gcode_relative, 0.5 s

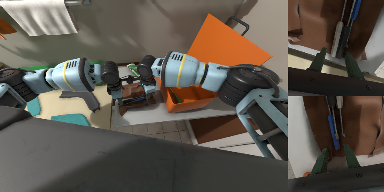R 495 47 829, -1 -1 -100, 87 48 -1, 37. L 446 196 820, 0 0 -100, -92 -40 0, 45. Base. Head 9 57. Camera 178 11 1307, 53 9 -84, 16 -99 0

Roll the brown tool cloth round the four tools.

T2 G91 G1 X-2.3 Y-0.5 Z-21.3 A0.0 B0.0 C0.0 S42.2
